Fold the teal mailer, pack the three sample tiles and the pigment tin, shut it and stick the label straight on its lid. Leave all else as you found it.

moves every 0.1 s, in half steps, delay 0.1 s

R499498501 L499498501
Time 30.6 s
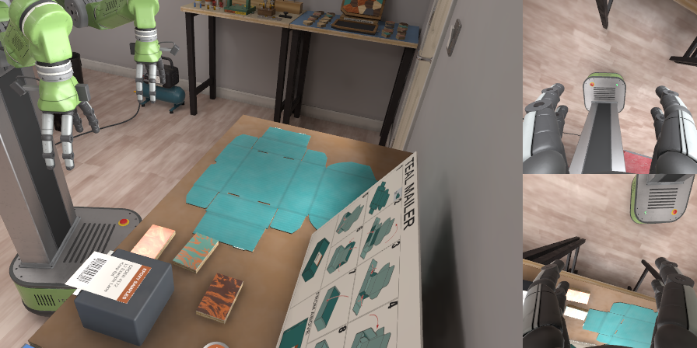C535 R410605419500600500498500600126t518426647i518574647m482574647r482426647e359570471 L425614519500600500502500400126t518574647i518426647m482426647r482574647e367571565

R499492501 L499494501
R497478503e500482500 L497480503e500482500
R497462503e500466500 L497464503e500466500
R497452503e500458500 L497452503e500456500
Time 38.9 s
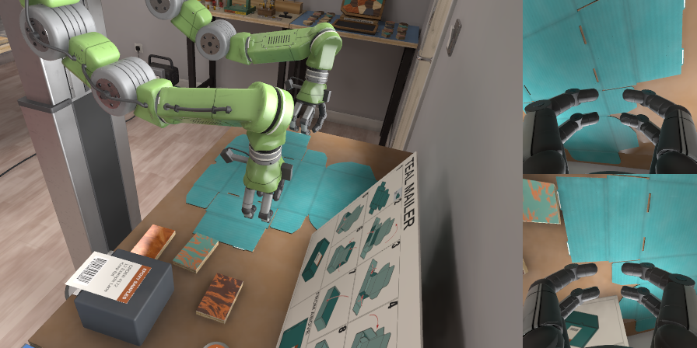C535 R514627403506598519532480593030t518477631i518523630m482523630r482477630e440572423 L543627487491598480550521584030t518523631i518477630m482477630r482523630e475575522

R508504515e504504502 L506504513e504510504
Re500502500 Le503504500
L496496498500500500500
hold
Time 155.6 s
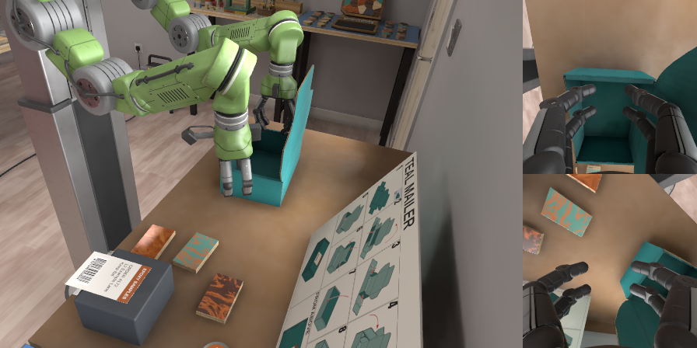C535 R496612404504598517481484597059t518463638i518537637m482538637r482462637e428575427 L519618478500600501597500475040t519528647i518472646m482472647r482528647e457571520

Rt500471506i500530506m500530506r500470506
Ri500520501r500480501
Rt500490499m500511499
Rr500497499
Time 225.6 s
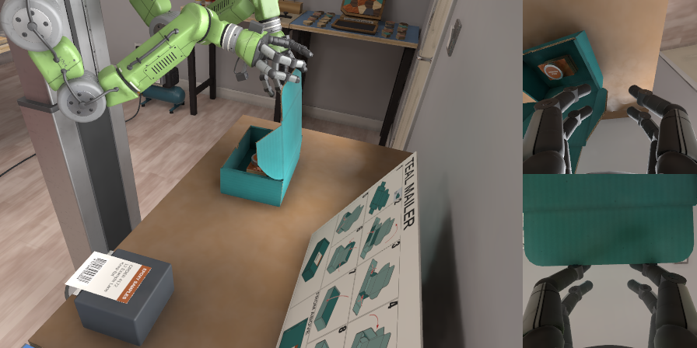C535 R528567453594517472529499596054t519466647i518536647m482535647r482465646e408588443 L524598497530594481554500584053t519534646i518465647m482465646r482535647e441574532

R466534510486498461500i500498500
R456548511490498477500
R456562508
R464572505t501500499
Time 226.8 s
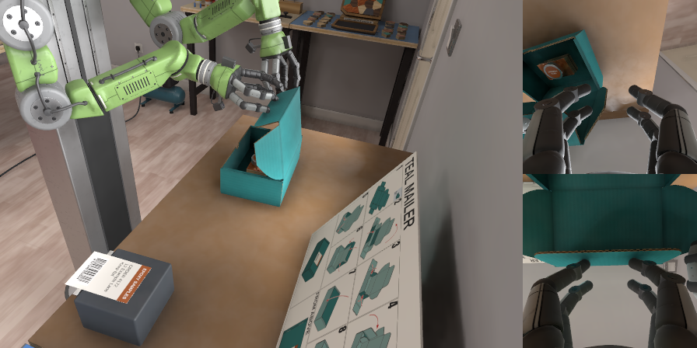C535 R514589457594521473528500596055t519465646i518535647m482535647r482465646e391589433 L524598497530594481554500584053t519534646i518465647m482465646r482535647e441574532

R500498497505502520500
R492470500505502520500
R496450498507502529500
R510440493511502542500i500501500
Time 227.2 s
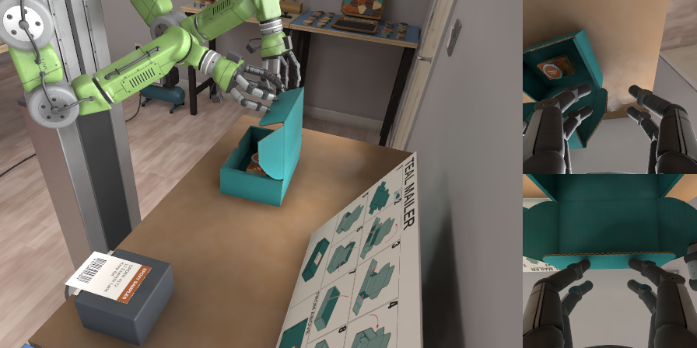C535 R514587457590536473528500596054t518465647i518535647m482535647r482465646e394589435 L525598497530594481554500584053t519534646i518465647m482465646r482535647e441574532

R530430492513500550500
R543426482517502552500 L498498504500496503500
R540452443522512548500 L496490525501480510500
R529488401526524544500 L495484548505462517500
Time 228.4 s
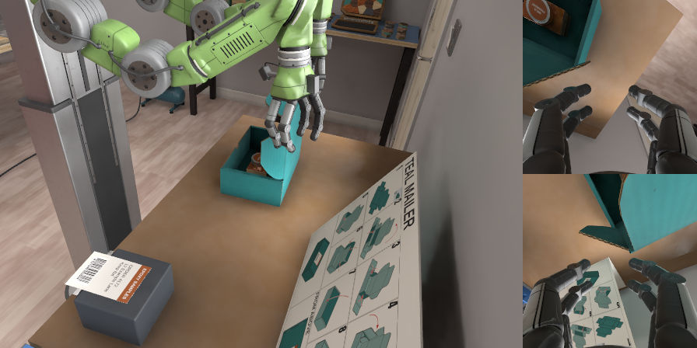C535 R526593413509599492572499569055t518465647i518535647m482535647r482465646e450566433 L544597501501600501483499599053t519534646i518465647m482465646r482535647e470561523

R468528480516520523500 L504504453502472509500
Re497470494 L497498481e506468492
Re497480500 Le499472501
R497498506
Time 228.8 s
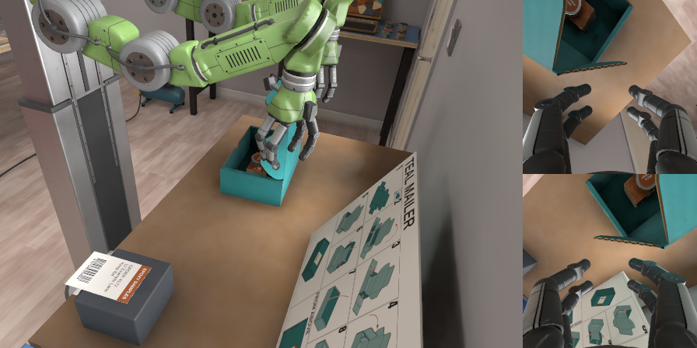C535 R520598410494600502580503560055t518465647i518535647m482535647r482465646e452560428 L545598493494600503467495594053t519534646i518465647m482465646r482535647e478555518

hold
L500500500500500500500
hold
hold
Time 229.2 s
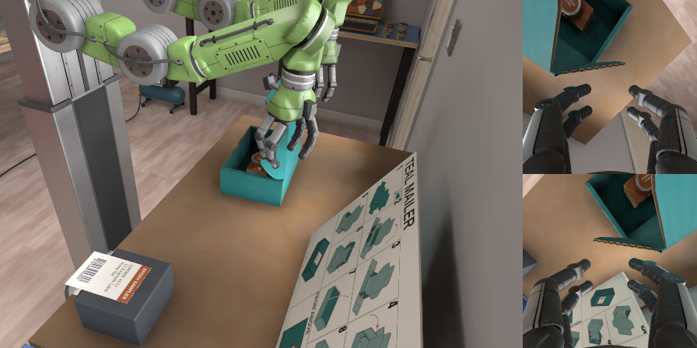C535 R521598410495600501580504560055t518465647i518535647m482535647r482465646e452557428 L545598493495600502467496594053t519534646i518465647m482465646r482535647e478554518

hold
hold
R496496501 L494498503
R496496501 L494498503
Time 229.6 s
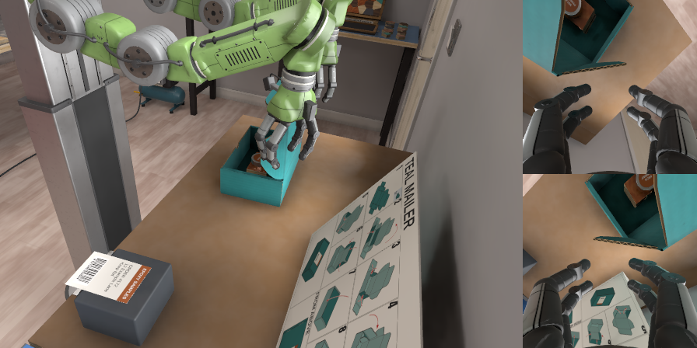C535 R520598410495600501580503560055t518465647i518535647m482535647r482465646e452557428 L545598493495600503467496594053t519534646i518465647m482465646r482535647e478554518

L496498501
R497498500
L497498500
hold
R502498511501500501500 L495498488500500503500
R516498539501502507500e510498502 L492500459501498507500e518480475
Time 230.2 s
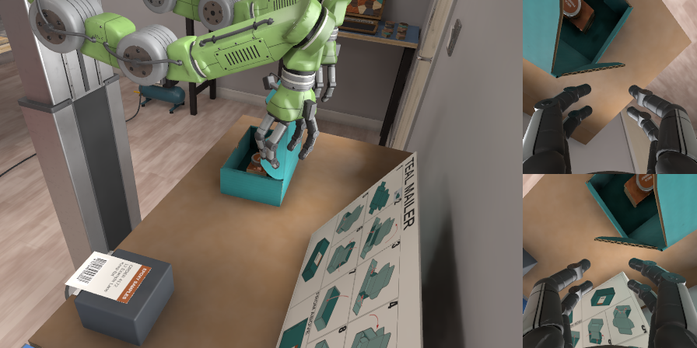C535 R520598410495600501580503560055t518465647i518535647m482535647r482465646e452557428 L544598493495600503467496594053t519534646i518465647m482465646r482535647e477554518

R524500556502502509500 L490500439502496509500e523474466
R522500551 L491500446
R508498536501504501500 L489498467501496501500
R493498525499516499500 L482496484500484497500
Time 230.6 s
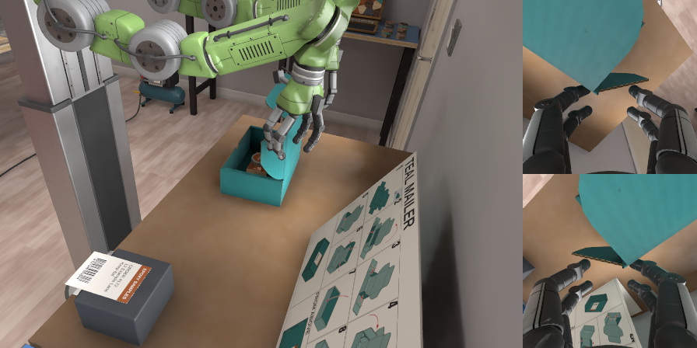C535 R524598419490599503580507560055t518465647i518535647m482535647r482465646e457555431 L543599483490599504465493594053t519534646i518465647m482465646r482535647e480550513

R486496521497524497500 L476498489500476494500
R486496523497522497500 L475498487500478494500
R493498525497516497500 L480498483500486497500
R500498527t500502499 L486498478499494499500t500500501
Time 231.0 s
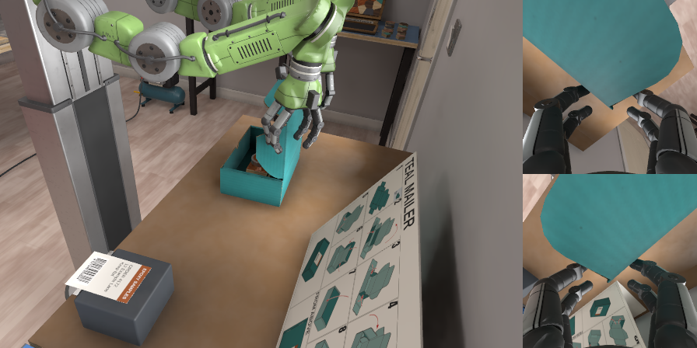C535 R523598424492600502587506548056t518464647i518535647m482535647r482465646e455557433 L539598479492600503453493588054t518535646i518465647m482465646r482535647e477553512

R494502527498498491500 L480502481498502491500
R472506528491488473500 L462506494491512473500t500498500
R451508526488484460500t500504500 L445508504489516461500t500497500
R446510524489486464500 L441510510490514466500
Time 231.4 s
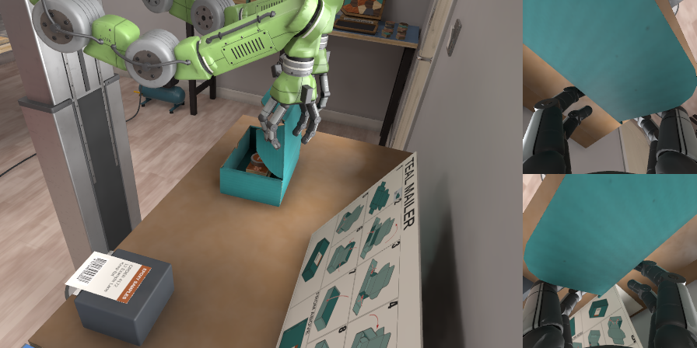C535 R522599429501600499587500549056t518463646i518535647m482535647r482465646e449564437 L536599476501600501454500589057t518538647i518465647m482465646r482535647e470558513

R455514516491492475500 L453516510493508474500t500496500
R467524511495498483500 L468524510494502481500
R474534504497504484500t501503499 L477534510495496486500t501496499
R474536504495506483500i500499500 L475536512494494484500
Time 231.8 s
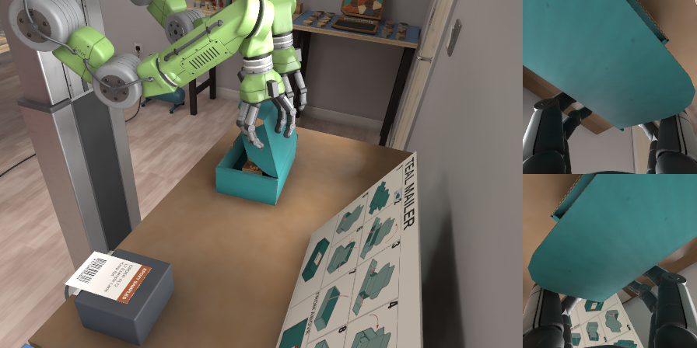C535 R513602433523597493582485555056t518465647i518536647m482535647r482465646e432578440 L526602478522597494461514591056t518536647i518464647m482465646r482535647e454570522

R469536504495504480500i500498500 L471536513493496480500i500502499
R464534505493500474500 L467534514493500474500
R464534508490496474500t500502500i500497500 L465534515493506471500
R466534510487492474500 L467534514494508470500i500503500
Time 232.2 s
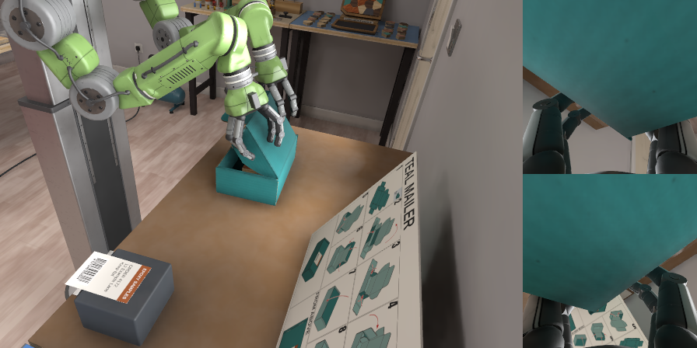C535 R508609433537592489580475554056t519465646i518537647m482535647r482465646e415585441 L522609480536593490462524589055t519535647i518463646m482465646r482535647e441577530

R471530504490494477500i500496500 L474530513497506476500
R482518489496500487500i500495500 L489518518495500488500i500505500
R490506474507516493500 L506508527489484499500t500498500
R489502458525540491500t500501500i500494499 L515502540476460506500t499500500i500506500
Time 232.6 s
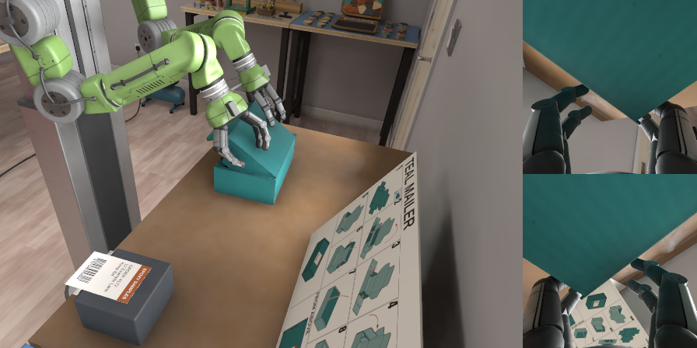C535 R502614433550585485574466558056t519466646i518537647m482535647r482465646e399588440 L517614483550585485469534589055t519534646i518462646m482465646r482535647e429581540

R487500447536560489500t500499501 L517500552466440510500t500502500
R483498445539568489500i500497500 L516498556461432511500t500502500
R481492450527548491500t500498500i500498500 L519494548470454511500i500501500
R482482465500496500500i500501501 L530484527491510508500i500499500
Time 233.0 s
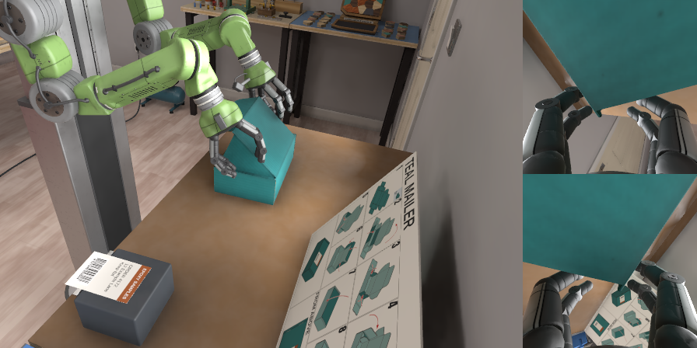C535 R500614423550585485586452516051t519466647i518532646m482535647r482465646e397588441 L521615493551585485437548561051t519534646i518467647m482465646r482535647e425581540

R483472478475450509500i500503500 L542478508508556506500i500498500
R488468484464432511500 L551480494515576505500
R491466487464430511500 L556484482517578504500i500498500
R495464488465432512500 L563490465514578504500
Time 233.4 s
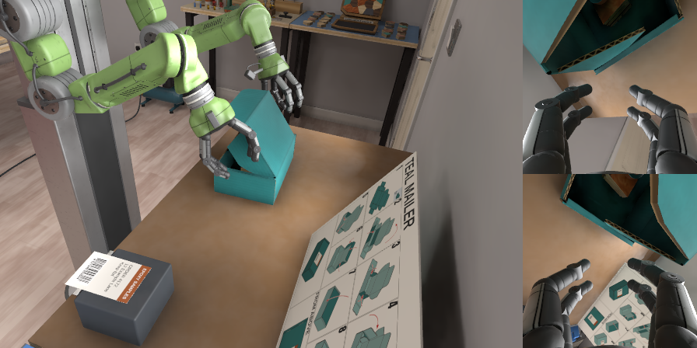C535 R497609417551585488581457540053t519465646i518534647m482535647r482465646e397587442 L528611496540588473453544576052t519535646i518466646m482465646r482535647e434581534

R496462490465432512500 L565498449514578504500
R500460494465430512500 L563510432517578504500
R506458500465430512500 L556520422517578504500
R510454505465432512500 L544532417514578504500
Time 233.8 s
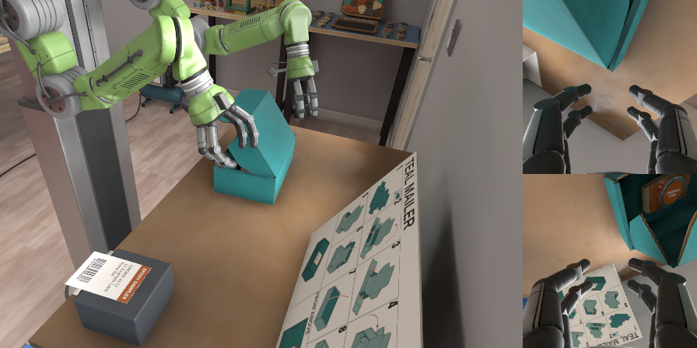C535 R496601415549587492551479583054t519465646i518535646m482535647r482465646e402586441 L542612485519592466502534594053t519535646i518465646m482465646r482535647e459575527

R516450512467432511500 L528542415514578504500
R522448521467430511500 L518548413514578504500
R524452530465430512500 L509544427511564501500
R523458544464430511500 L502524460507536499500
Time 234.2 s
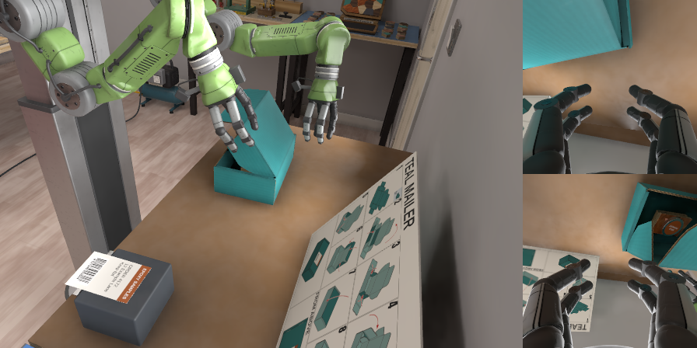C535 R501590419545589494497509600054t519465646i518535646m482535647r482465646e414579438 L550621465494596474558525577053t519535646i518465646m482465646r482535647e484563512

R518468562466430510500
R511480584467432511500
R508490604467432511500
R509498614467430511500
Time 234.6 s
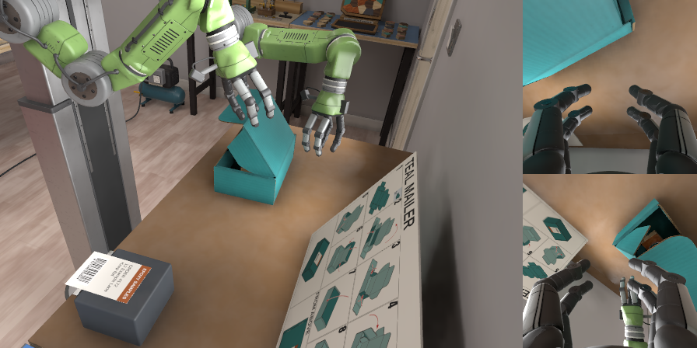C535 R504585430541591493453528584054t519465646i518535646m482535647r482465646e418575440 L550624462492597477566523572053t519535646i518465646m482465646r482535647e485562510

R508502617467430511500
R508504617467432511500
R506502599473442509500
R502500555487468504500
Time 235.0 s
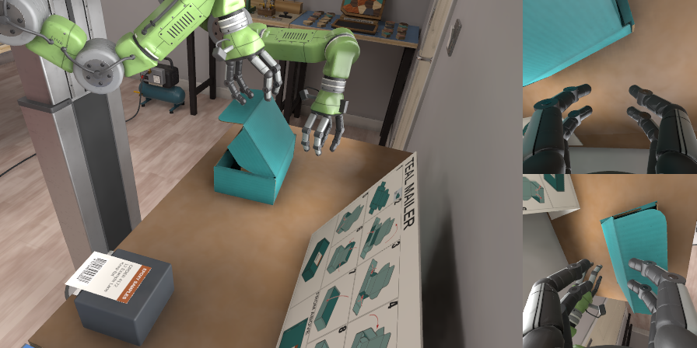C535 R506585455537592489417539541054t519465646i518535646m482535647r482465646e421570445 L550624462492597476566523572053t519535646i518465646m482465646r482535647e485562510

R498498515497490500500
hold
hold
R497500500
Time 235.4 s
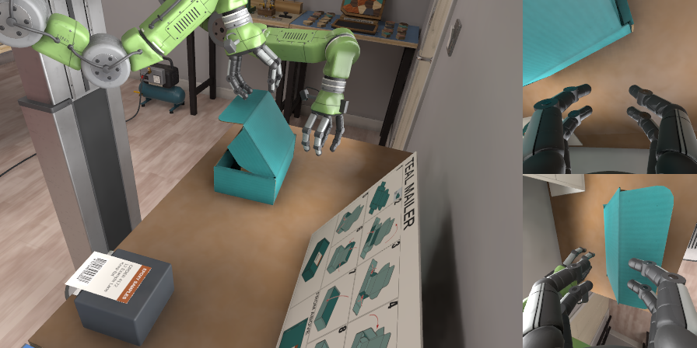C535 R507585462537592488412539526054t519465646i518535646m482535647r482465646e422569447 L550624462492597476566523572053t519535646i518465646m482465646r482535647e485562510

hold
L501500499
Re479452492 L501502499
Re479452492
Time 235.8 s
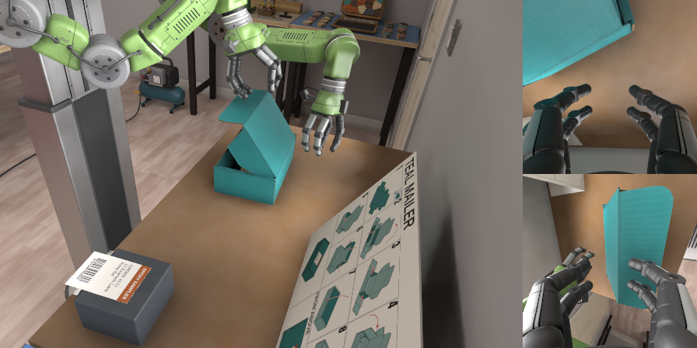C535 R507585462538592488412539526054t519465646i518535646m482535647r482465646e422569447 L550624462492597476566523572053t519535646i518465646m482465646r482535647e485562510

Re479452492
Re479452492
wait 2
R489522502510500532500 L475516509
R477546507518500559500 L454536518
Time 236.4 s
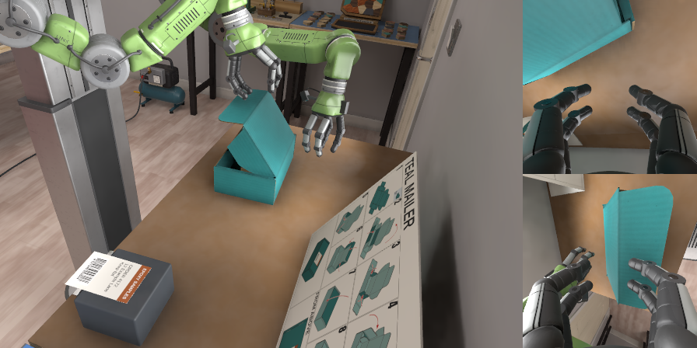C535 R506586462535593489411537526054t519465646i518535646m482535647r482465646e424567448 L550624462492597476566523572053t519535646i518465646m482465646r482535647e484563511

R465554512511500533500e503482494 L455538516
R454556515495498486500 L473524509
R445560514486500458500e387572476 L483510505e494506503
R448562512487500453500m500501500
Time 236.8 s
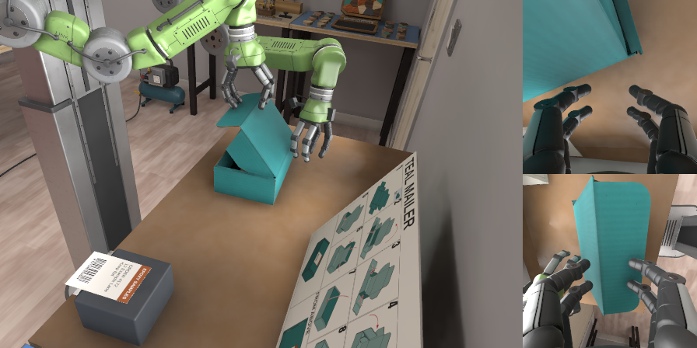C535 R500597464519598493406521527054t519465646i518535646m482534647r482465646e421568446 L543631464492597476566523572053t519535646i518465646m482465646r482535647e478569513

R467554508491500460500
R493538501493500471500 L499500499
R511526498497500481500t500501500
R520522495498500489500
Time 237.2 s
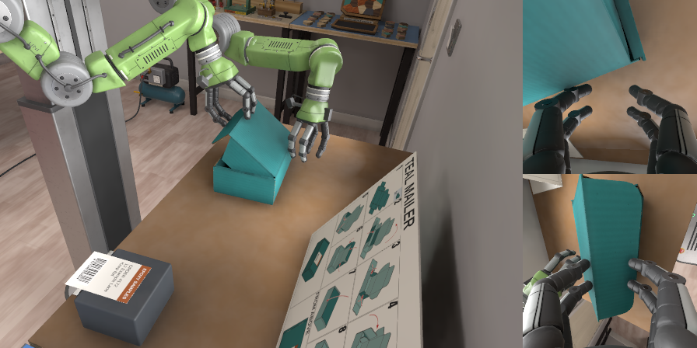C535 R494607466546588486416548525055t519464646i518535646m482535647r482464646e402578440 L542631464493597476566523572052t519535646i518466646m482465646r482535647e477569513

R522518494500500500500
R523516493502500511500
R523516493505500517500
R522518494507500520500t499501500m500499500
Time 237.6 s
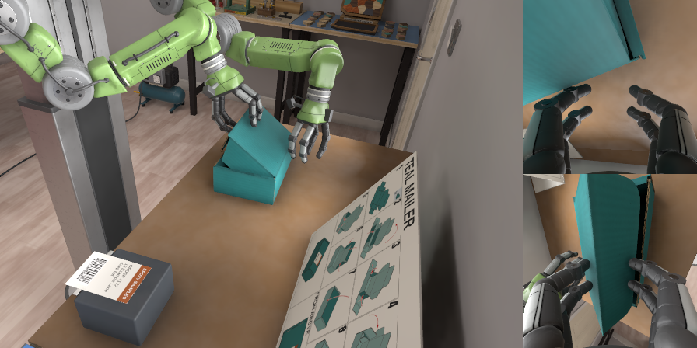C535 R498611464546588486416548525054t519465646i518535646m482536647r482465646e404579441 L542631464492597476566523572053t519535646i518465646m482465646r482535647e477569513

R514520495505500517500
R503522497502500509500
R493522501503500506500m500498500
R491518502502500509500i500498501m500497500
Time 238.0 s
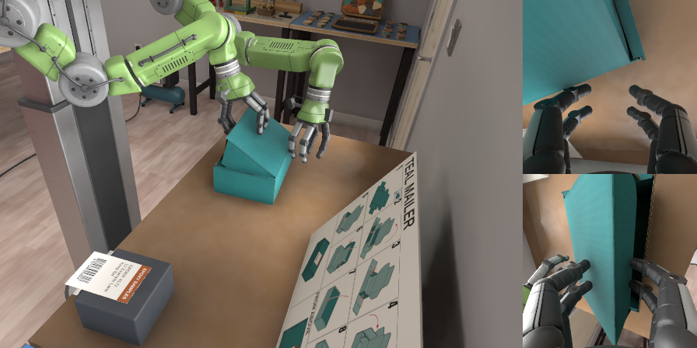C535 R501615464535593489411537526056t518465646i518536646m482537647r482464646e410579443 L542631464492597476566523572053t519535646i518465646m482465646r482535647e477569513

R491516502504500513500t501505499i500493499m500493499r500506499
R491516502505500517500t501507499i500489498m500490498r500510499
R487514504506500522500
R480510505509500527500i500492499
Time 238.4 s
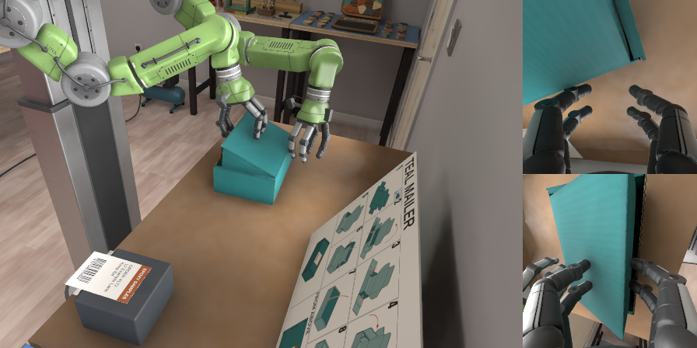C535 R500618464528596491408529527054t518466646i518536647m482536646r482464646e412578444 L542631464492597476566523572053t519535646i518466646m482465646r482535647e477569513

R480512505510500532500m500494499
R484514503510500532500i500493499m500493499
R490516504509500527500t500505500i500492499m500492500r500512499
R494516503506500522500t500494501i500506501m500505501r500497501
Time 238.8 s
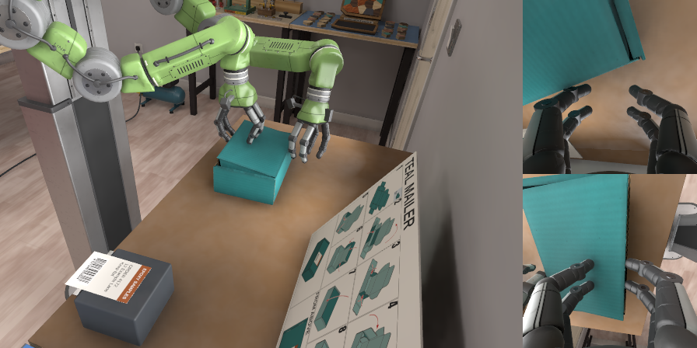C535 R496620465508600498404508528043t519471645i518529646m482530645r482468646e419575445 L542631465492597476566523572053t519535646i518465646m482465646r482535647e477569513

R497514500505500517500r500493501
R497512500502500511500r500490501
R497508500t500496500r500491501
Rt500496501r500491501
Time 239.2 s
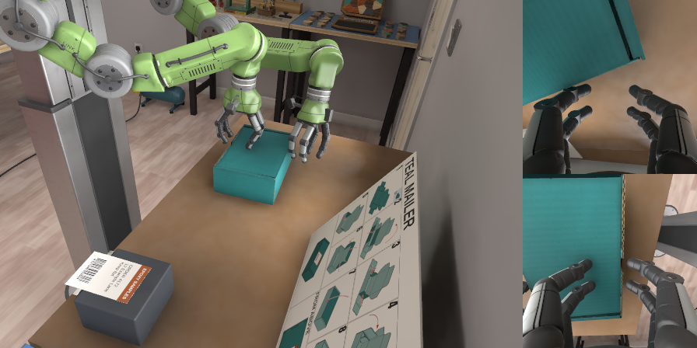C535 R495623465496600501404496529050t519468646i518534647m482533646r482469646e424574446 L542631465492597476566523572053t519535646i518465646m482465646r482535647e477569513

Rt499496501
Rr500491502
Rt499497501i500499500r500494502 Li500500501
R498482489500500500500t500504501i500495500m500495500r500502501 L501474504t500494500i500506500m500506500r500494500
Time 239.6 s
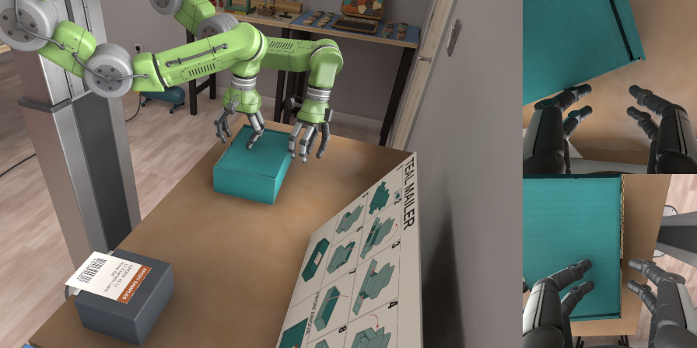C535 R495623465496600501404496529053t518466646i518535647m482534646r482467646e424574446 L542631464492597476566523572053t519535646i518466646m482465646r482535647e477569513

R496446474499500499500r500504501 L507434510t500489500i500512500m500511500r500488500
R496436469494500481500i500495500r500505500 L499416525503508494500t500489500m500512500r500488500
R490460474485500460500t500502499m500498500r500503499 L478428544509522486500t500495499i500508498m500508498r500492498
R484482477480502445500t500514496i500480495m500481495r500519495 L457444563515530481500t500485495i500523492m500523492r500478492
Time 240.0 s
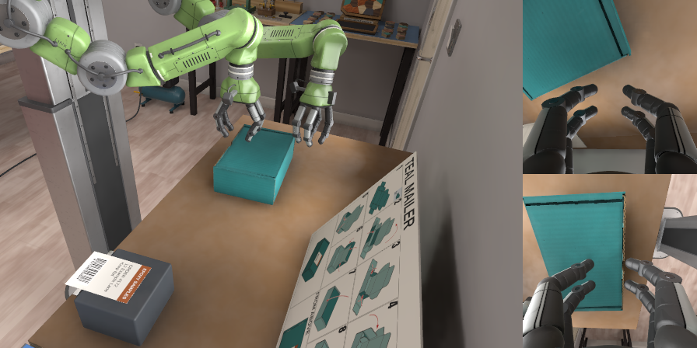C535 R496614460505600498404506529044t518470647i518530647m482530646r482469647e421572445 L542619468494597478569520569033t519524646i518476647m482475646r482525647e477566514

R484488474480502440500t500501500i500499500m500499501r500502500 L445454574517534480500t500498500i500503500m500503500r500497500
R487492468480502440500m500502501 L442462579517534480500t500489497i500515495m500515496r500485496
R489496464480502440500r500492502 L445464582517534480500t500506503i500490504m500490504r500509504
R492498461479502438500 L446466584516534482500
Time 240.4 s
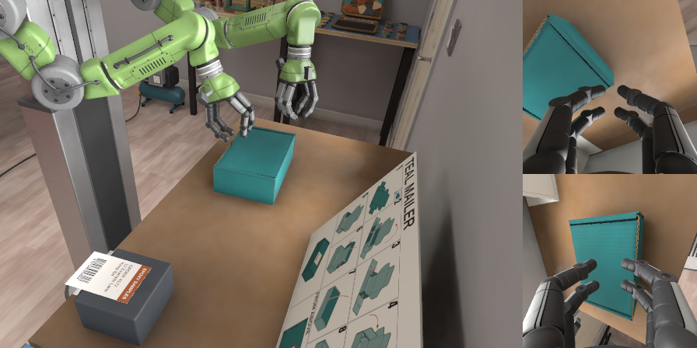C535 R494612454546587484417549526037t518473647i518526646m482526646r482474646e399579439 L532609484507599488586500552012t519516644i518488643m482487643r482513643e462568522

R492498459479502438500t500499500 L445466582516534482500
R491498457480502437500 L459474562515524487500
R489500458482502438500 L480486529509512495500
R491500473485500454500 Li500499500
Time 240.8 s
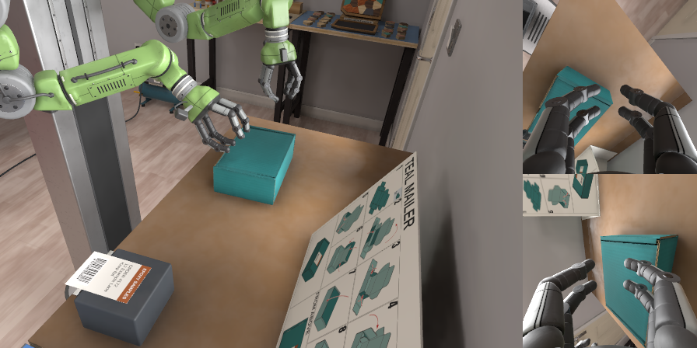C535 R493611444578556472447583518041t518471647i518528647m482529647r482471647e378580428 L523603499517598495593486533028t519522647i518478647m482478646r482522646e446567530

R498500491493498477500 L500502500
hold
hold
R499500501
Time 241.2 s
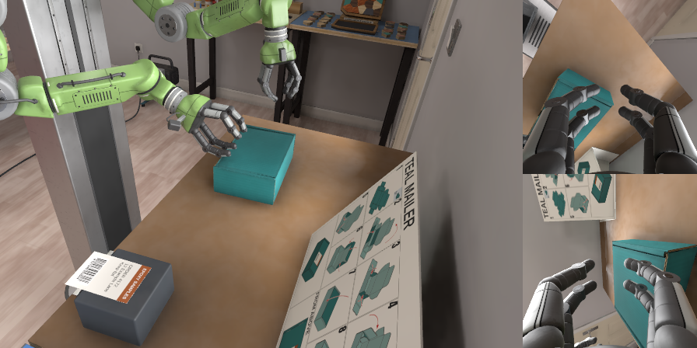C535 R493610442586543470460591514041t518471647i518529647m482529647r482471647e372579423 L522603499516599496594486532028t519522647i518478647m482477646r482522646e445567530

hold
hold
R499500499 L497498503
hold
